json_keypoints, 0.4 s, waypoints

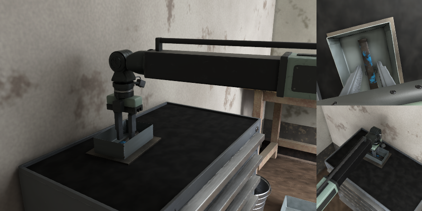R 708 -562 1008, 0 0 -100, -77 64 0, 37. Camera 793 383 1408, -20 -94 -29, -98 21 -1
{"arm": {"points": [707.9, -562.1, 1128.5, 729.8, -580.0, 1008.4, 685.9, -543.7, 1008.5]}}

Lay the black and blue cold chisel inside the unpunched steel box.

{"arm": {"points": [708.1, -561.9, 1176.4, 730.0, -580.0, 1056.4, 686.1, -543.7, 1056.4]}}
